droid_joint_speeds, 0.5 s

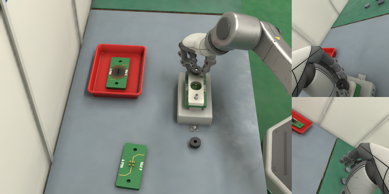R joints 104 63 -61 115 -95 94 -105, 509 -107 224, 0 0 -100, 100 0 0, 104, tips 9 -10 133, 25 112 135, 7 113 135, -11 113 131. L joints 83 85 -76 130 79 -51 37, 583 238 86, 0 0 -100, -82 57 0, 19, tips 15 -31 134, 25 -66 135, 7 -67 135, -11 -46 60. Torso joints 511. Camera 548 1048 883, 14 -64 -75, -98 -21 0

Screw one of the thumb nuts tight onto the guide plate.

[0.00, 0.00, 0.00, 0.00, 0.00, 0.00, 0.00, 0.00, 0.000, 0.000, 0.000, 0.000, 0.000, 0.000, 0.000, 0.000, 0.000, 0.000, 0.000, 0.000, 0.01, 0.01, 0.01, 0.01, 0.01, -0.01, 0.00, 0.80, -0.004, 0.065, 0.023, 0.006, -0.030, 0.010, 0.003, -0.032, 0.013, 0.000, 0.000, 0.000, 0.000]
